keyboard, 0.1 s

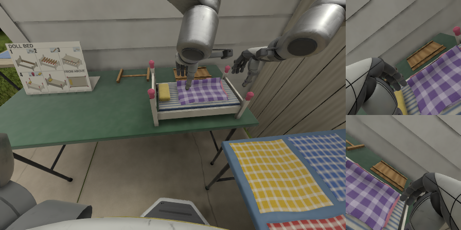R 276 272 455, -3 99 14, -11 -14 98, 64, tips 12 10 134, 25 91 135, 6 91 135, -12 92 131. L 55 271 434, 0 99 14, 11 14 -98, 65, tips 12 -10 134, 25 -91 135, 6 -91 136, -11 -91 131. Base. Head 6 48. Camera 520, 0 75 67, 100 0 0

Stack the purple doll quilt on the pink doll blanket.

R> r1 L> r1 s1
